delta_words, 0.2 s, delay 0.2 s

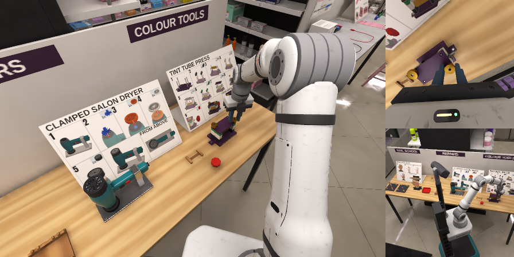R 187 573 585, 1 100 1, 98 -1 22, 26. Base. Camera 669, 0 74 68, 100 0 0

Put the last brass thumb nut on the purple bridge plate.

R left 1 near 1 ccw 6 open 10 B500500500
